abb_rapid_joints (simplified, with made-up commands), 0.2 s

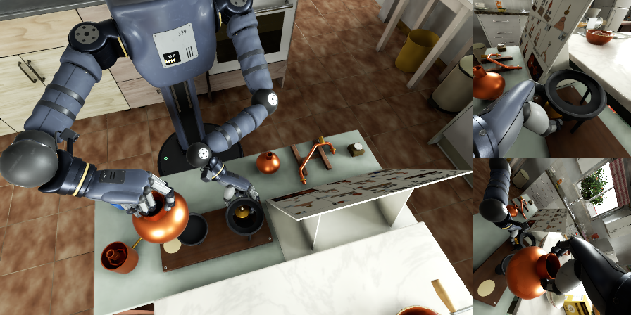R joints 72 45 -35 87 93 -86 -48, 600 -230 315, 33 8 -94, 19 97 15, 49, tips 15 15 124, 24 80 125, 6 78 125, -10 43 56, -22 42 51. L joints 51 0 -71 81 -4 -105 145, 606 -24 44, 60 -20 -77, -31 -95 1, 40, tips 15 -20 124, 24 -75 125, 6 -76 125, -10 -42 56, -22 -41 51. Torso joints 654. Camera 854 -148 834, -46 21 -86, 45 89 -2
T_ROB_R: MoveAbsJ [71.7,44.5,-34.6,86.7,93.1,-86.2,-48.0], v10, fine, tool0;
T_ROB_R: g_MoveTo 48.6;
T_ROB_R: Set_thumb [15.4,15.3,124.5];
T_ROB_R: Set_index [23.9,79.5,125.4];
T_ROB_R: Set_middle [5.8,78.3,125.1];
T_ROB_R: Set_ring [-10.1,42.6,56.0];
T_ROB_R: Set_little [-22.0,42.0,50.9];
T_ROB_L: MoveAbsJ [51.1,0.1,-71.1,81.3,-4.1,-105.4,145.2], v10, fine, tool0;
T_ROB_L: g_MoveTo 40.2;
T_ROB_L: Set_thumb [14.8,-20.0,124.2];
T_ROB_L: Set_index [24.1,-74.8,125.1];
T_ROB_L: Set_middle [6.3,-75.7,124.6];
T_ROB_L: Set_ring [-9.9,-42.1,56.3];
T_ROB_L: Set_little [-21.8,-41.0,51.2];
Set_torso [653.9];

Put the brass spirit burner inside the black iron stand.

T_ROB_R: MoveAbsJ [71.8,44.5,-34.6,86.7,93.2,-86.2,-47.9], v10, fine, tool0;
T_ROB_R: g_MoveTo 33.9;
T_ROB_R: Set_thumb [17.4,44.3,117.5];
T_ROB_R: Set_index [22.4,63.6,122.6];
T_ROB_R: Set_middle [5.7,64.8,121.7];
T_ROB_R: Set_ring [-10.6,42.1,56.5];
T_ROB_R: Set_little [-21.6,42.0,50.9];
T_ROB_L: MoveAbsJ [51.4,-0.4,-71.1,80.1,-4.4,-104.9,145.2], v30, fine, tool0;
T_ROB_L: g_MoveTo 25.3;
T_ROB_L: Set_thumb [17.0,-42.4,119.0];
T_ROB_L: Set_index [22.8,-61.9,122.4];
T_ROB_L: Set_middle [5.8,-64.8,121.7];
T_ROB_L: Set_ring [-10.2,-41.5,56.3];
T_ROB_L: Set_little [-21.4,-41.0,51.1];
